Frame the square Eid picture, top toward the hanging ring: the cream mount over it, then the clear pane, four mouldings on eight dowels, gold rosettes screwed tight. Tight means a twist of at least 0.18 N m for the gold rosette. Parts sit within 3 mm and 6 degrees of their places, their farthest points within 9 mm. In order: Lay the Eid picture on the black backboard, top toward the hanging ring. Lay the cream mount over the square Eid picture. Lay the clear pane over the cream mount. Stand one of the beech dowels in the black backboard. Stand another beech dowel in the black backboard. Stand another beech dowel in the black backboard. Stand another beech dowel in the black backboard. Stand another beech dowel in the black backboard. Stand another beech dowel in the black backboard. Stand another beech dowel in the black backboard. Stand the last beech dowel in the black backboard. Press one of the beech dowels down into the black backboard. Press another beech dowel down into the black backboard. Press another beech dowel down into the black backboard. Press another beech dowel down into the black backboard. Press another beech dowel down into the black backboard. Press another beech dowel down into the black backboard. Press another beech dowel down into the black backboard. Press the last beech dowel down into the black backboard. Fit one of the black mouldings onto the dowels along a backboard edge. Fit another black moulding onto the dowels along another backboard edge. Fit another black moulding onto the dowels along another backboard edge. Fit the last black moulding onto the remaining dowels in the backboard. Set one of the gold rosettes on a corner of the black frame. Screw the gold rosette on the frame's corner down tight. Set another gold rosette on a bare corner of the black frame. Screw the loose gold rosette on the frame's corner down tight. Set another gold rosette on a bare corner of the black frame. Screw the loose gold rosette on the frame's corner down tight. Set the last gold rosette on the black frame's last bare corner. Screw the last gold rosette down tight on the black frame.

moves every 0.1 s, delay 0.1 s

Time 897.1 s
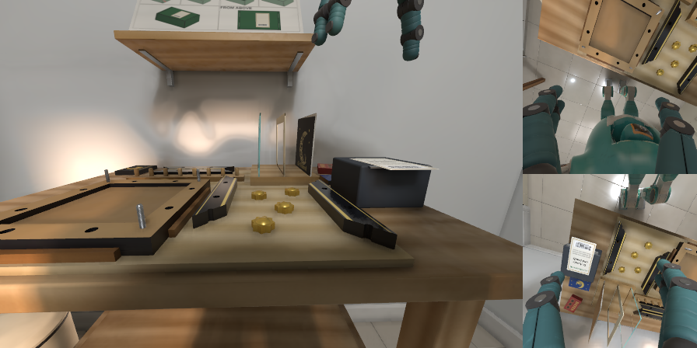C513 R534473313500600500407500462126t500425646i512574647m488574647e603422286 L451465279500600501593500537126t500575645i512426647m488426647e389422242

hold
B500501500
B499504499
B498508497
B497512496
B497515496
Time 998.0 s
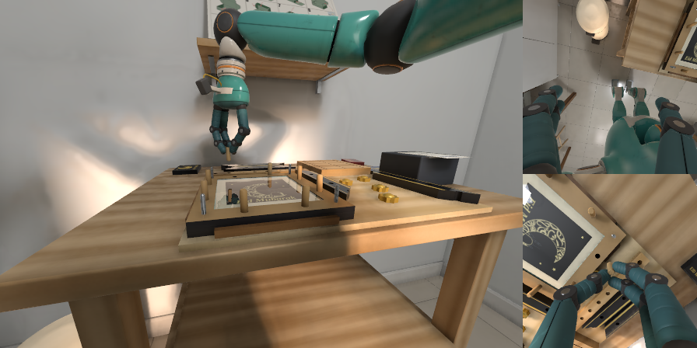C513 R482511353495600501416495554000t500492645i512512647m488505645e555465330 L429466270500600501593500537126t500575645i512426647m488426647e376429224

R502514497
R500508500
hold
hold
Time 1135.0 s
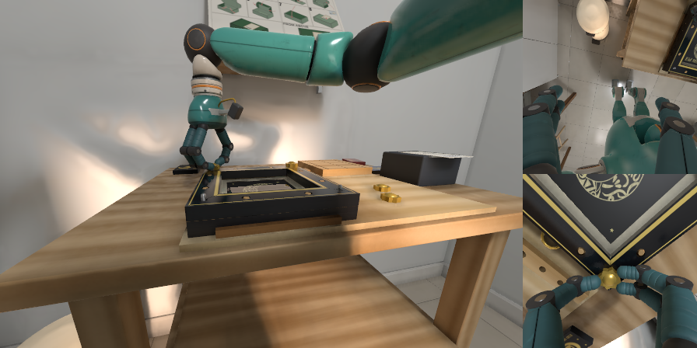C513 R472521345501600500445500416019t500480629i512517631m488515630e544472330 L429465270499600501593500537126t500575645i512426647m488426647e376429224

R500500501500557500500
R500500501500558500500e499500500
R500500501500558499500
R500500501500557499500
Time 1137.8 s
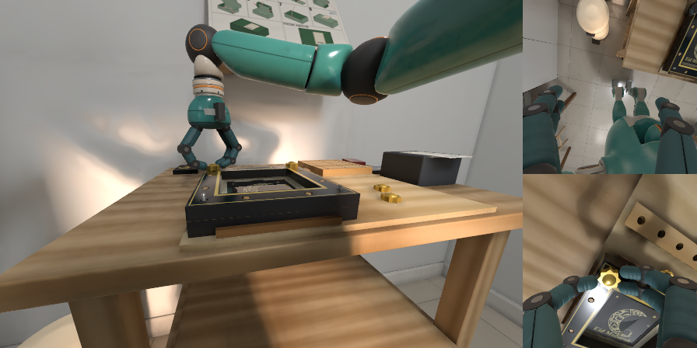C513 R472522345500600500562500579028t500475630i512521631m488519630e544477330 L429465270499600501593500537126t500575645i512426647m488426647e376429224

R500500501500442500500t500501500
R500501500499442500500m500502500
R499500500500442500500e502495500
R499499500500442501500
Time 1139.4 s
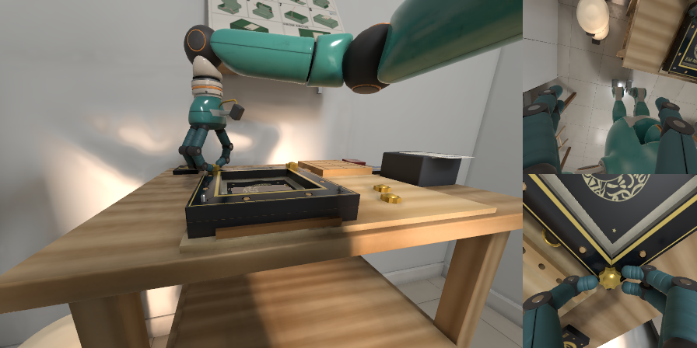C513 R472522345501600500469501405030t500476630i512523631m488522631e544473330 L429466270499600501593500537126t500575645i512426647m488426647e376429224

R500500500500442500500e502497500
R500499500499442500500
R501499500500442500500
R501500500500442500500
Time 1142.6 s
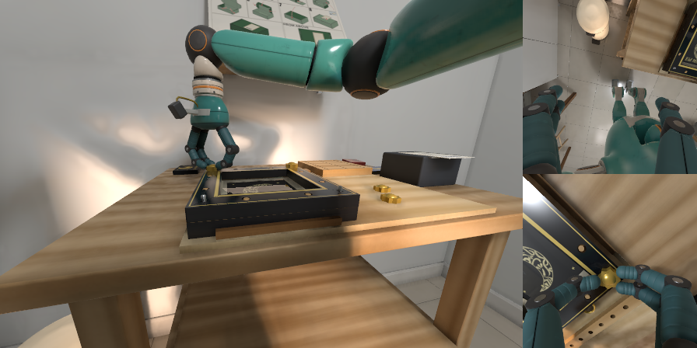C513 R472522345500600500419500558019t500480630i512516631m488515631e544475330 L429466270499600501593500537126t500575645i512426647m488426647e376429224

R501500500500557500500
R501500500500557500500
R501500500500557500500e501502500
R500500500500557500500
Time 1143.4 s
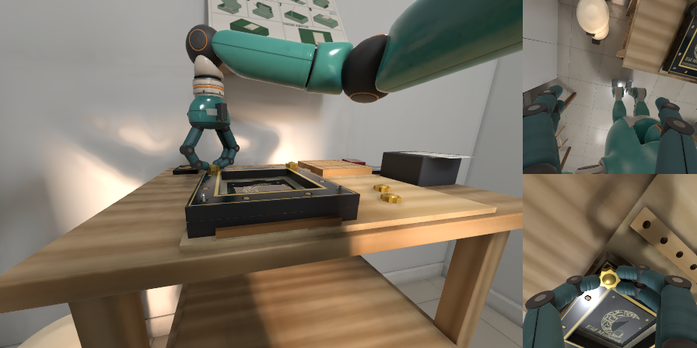C513 R472521345500600500569500572019t500480630i512516631m488515631e544476330 L429465270499600501593500537126t500575645i512426647m488426647e376429224

R500500500500554500500
R500500500500533500500
R500500500500512500500
Rt500510495i500492496m500492495
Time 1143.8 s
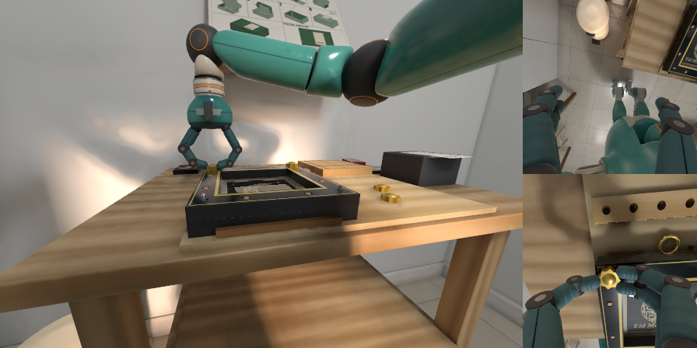C513 R472521345500600500598500519019t500480630i512516631m488515631e544478330 L429465270500600501593500537126t500575645i512426647m488426647e376429224

Rt500509496
Rt500507497i500494497m500494496
R500500500500497500500t500502499i500498499m500498499
R500500500500492500500t500499500i500501500m500501500
R500500501500473500500t500498500i500502500m500502500
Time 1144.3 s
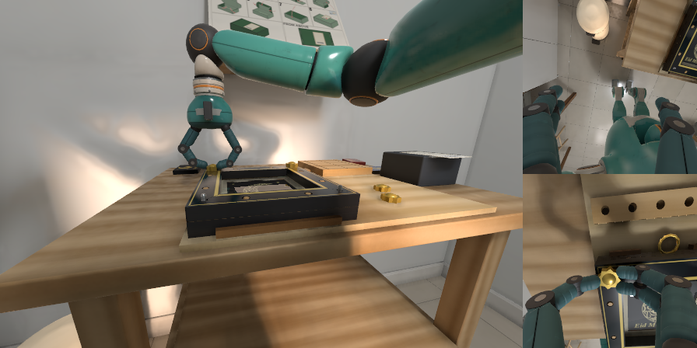C513 R472521345500600500598500520019t500479630i512516631m488515631e544478330 L429465270499600501593500537126t500575645i512426647m488426647e376429224

R500500501500453500500t500496500i500504500m500504500e500493501
R500501500500444500500t500495500i500505500m500505500
R500500500500443500500i500505500m500507500
R500500500500443500500t500500499m500505500
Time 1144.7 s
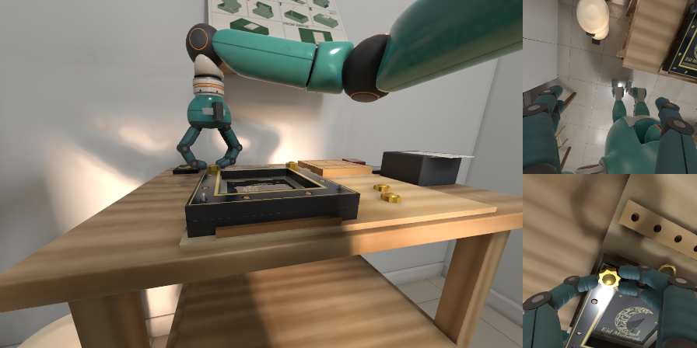C513 R472521345500600500570500571026t500476630i512520631m488518631e544476330 L429465270499600501593500537126t500575645i512426647m488426647e376429224

R500500501500443500500t500502500m500503500
R500500501500442500500e500495500
R499500500500442500500
R499500500500443500500m500500499
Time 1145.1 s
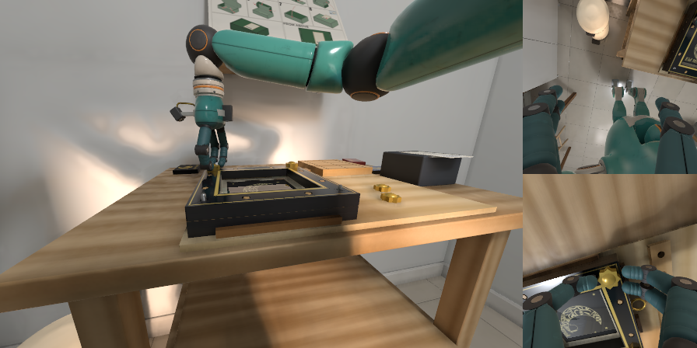C513 R472522345500600500492500600030t500476629i512523631m488523631e544475330 L429465270499600501593500537126t500575645i512426647m488426647e376429224

R500501500499443500500
R500500500499443500500
R499499500500442501500e499495501
R499500500500442501500
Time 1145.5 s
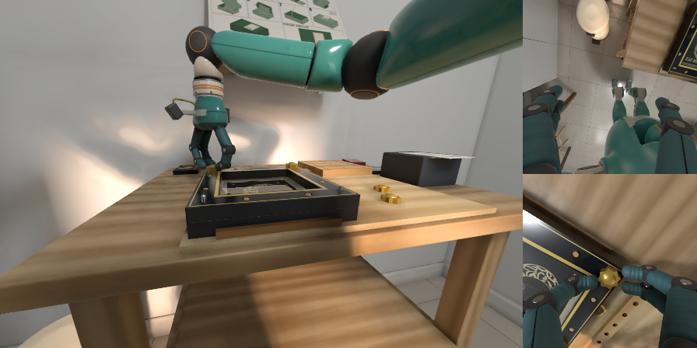C513 R472522345501600499419501559030t500476630i512523631m488523630e544475330 L429466270499600501593500537126t500575645i512426647m488426647e376429224

R500500500500443500500
R500500499500443500500
R500500499500443500500e500496500
R500500500500443500500
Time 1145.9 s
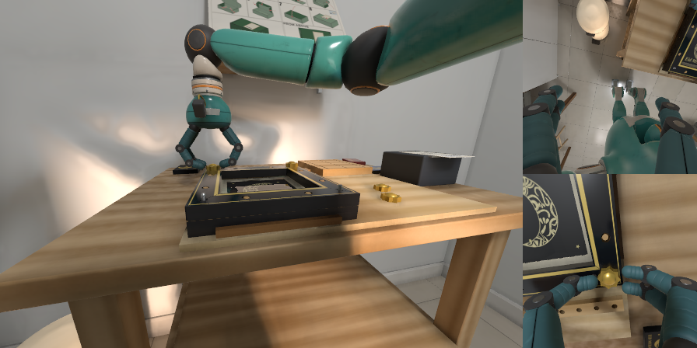C513 R472521345501600500403501476030t500476630i512523631m488523630e544474330 L429465270500600501593500537126t500575645i512426647m488426647e376429224

R500499500500442501500
R500500499500442501500
R500500499500443500500e501496500
R500500500500443500500
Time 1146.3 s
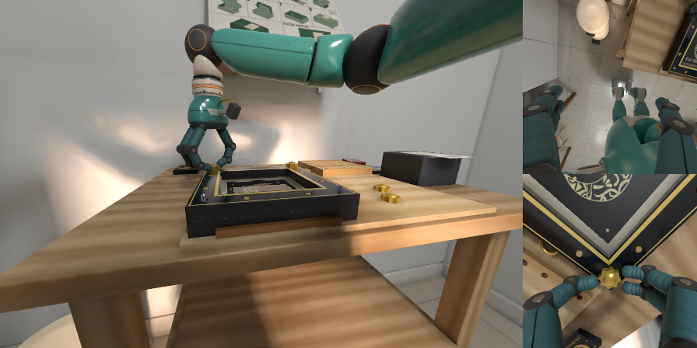C513 R472522345500600500455500411030t500476630i512523631m488523630e544473330 L429465270499600501593500537126t500575645i512426647m488426647e376429224

R500500500500443500500
R501501500500442500500
R500500499500446500500
R500500500500467500500
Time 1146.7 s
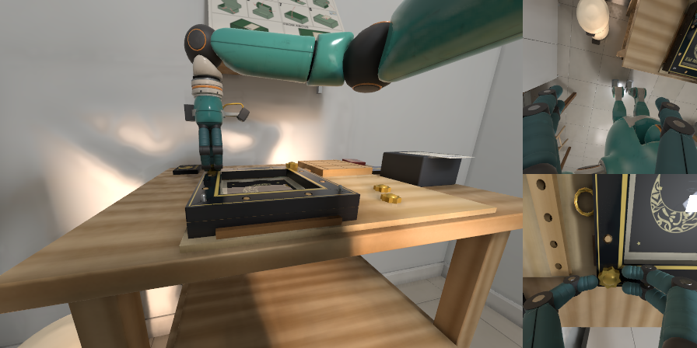C513 R472522345501600500539500408030t500476630i512523631m488523630e544472330 L429466270499600501593500537126t500575645i512426647m488426647e376429224

R500500500500488500500
hold
hold
R500500500500503500500t500504500i500495500m500496501
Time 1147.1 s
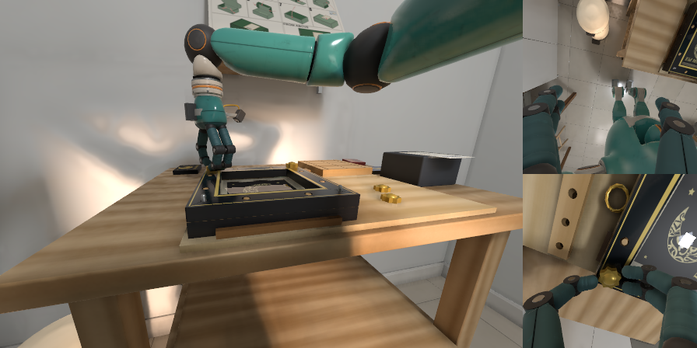C513 R472522345501600500564500423030t500476630i512523631m488523630e544472330 L429465270499600501593500537126t500575645i512426647m488426647e376429224

R500500500500505500500t500505500e501496500
R500500500500506500500i500494500m500495501
R500500500500506500500t500498500i500494500m500495500
R500501499500506500500i500494499m500494499
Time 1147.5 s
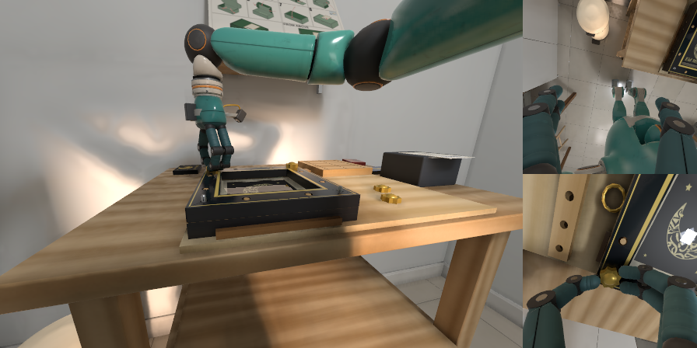C513 R472522345501600500560500420023t500479630i512518631m488519631e544471330 L429466270499600501593500537126t500575645i512426647m488426647e376429224

R500500500500509500500i500499499m500494499
R499500500500525500500t500501499i500499499m500499499
R499500501500543500500t500509496i500494497m500494497
R499500501500552500500t500516492i500488494m500489494
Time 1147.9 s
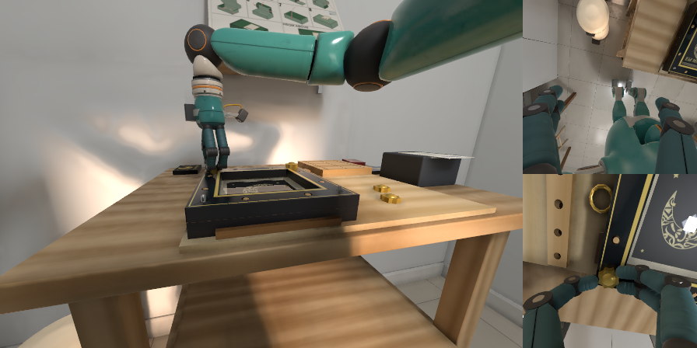C513 R472522345501600500541500409022t500477630i512516631m488515631e544472330 L429466270499600501593500537126t500575645i512426647m488426647e376429224

R499500501500554500500t500519489i500483491m500485491
R499500501500554500500e499499500
R499500501500553500500t500519489i500481490m500483490
R499500501500553500500
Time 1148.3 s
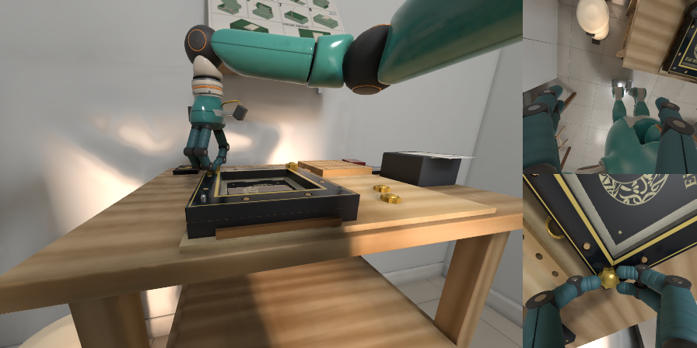C513 R472522345500600500464500407019t500480629i512516631m488516631e544473330 L429466270499600501593500537126t500575645i512426647m488426647e376429224

R499500501500553499500
R500500501500554499500
R500501502500554500500e502501500
R500501501500553500500
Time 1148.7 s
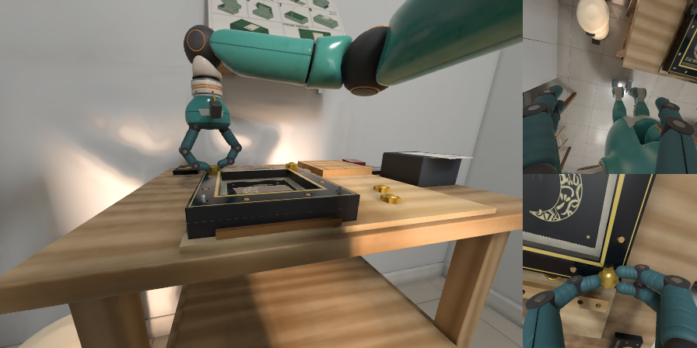C513 R472522345501600500408501460018t500480629i512516631m488515631e543474330 L429466270499600501593500537126t500575645i512426647m488426647e376429224

R500501501501553500500
R501501501500553500500t500517490i500483490m500484491
R501500501500554500500t500514492i500485492m500487492e502501500
R501501501500554499500t500516491i500484491m500485491
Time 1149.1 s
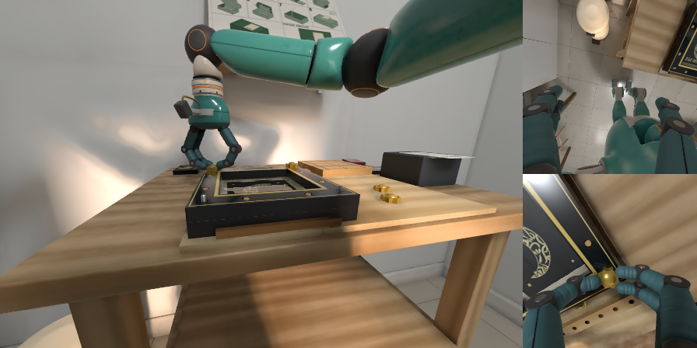C513 R472522345500600500408500538018t500480629i512516631m488515631e544475330 L429466270499600501593500537126t500575645i512426647m488426647e376429224

R501501501500553499500m500486491
R501500500500553500500t500514492i500485492m500487492
R501500500500550500500t500516491i500484491m500485491e502500500
R501500500500532500500t500518489i500482489m500484490
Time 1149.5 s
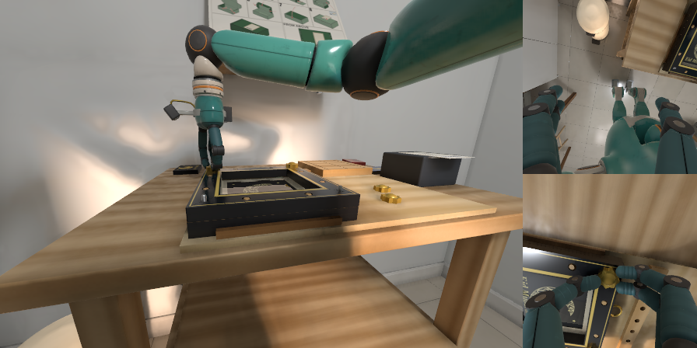C513 R472522345500600500463500593018t500480629i512516631m488515631e544475330 L429466270500600501593500537126t500575645i512426647m488426647e376429224

Rt500519489m500483490
hold
hold
R501500500500512500500
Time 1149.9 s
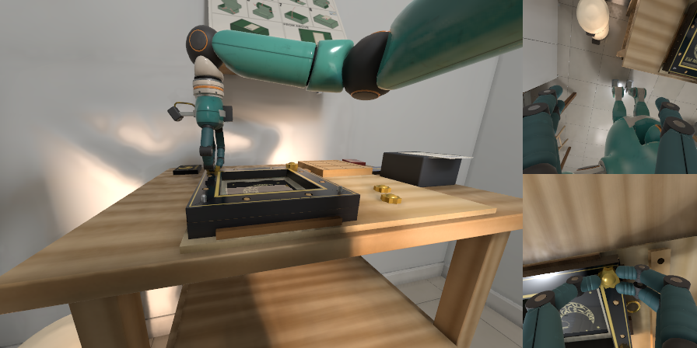C513 R472522345500600500490500600018t500480629i512516631m488515631e544475330 L429466270499600501593500537126t500575645i512426647m488426647e376429224

R501500500500524500500
R501500500500529500500
R500500499500527500500
R500500499500517500500
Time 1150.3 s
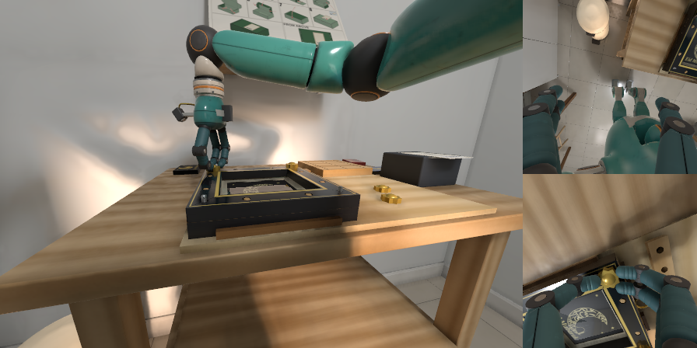C513 R472522345500600500518500598018t500480629i512516631m488515631e544476330 L429466270500600501593500537126t500575645i512426647m488426647e376429224

R500500500500507500500
hold
hold
Rt500510495i500490495m500491495
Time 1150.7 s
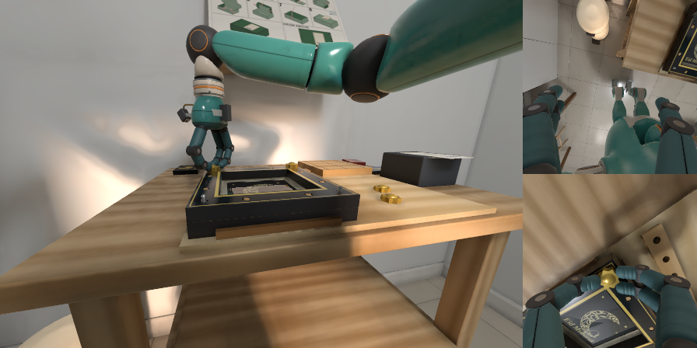C513 R472522345500600500532500595018t500480630i512515631m488515631e544476330 L429466270499600501593500537126t500575645i512426647m488426647e376429224

R500499500t500499500i500499500m500499500
R500498500t500498500i500502500m500501500
R501495499t500497500i500503500m500503500
R502489499500499500500t500496500i500505500m500505500
R505485500500495500500t500493500i500509500m500510500e505489501
R521488499500483500500t500495500i500509499m500509499e524484502
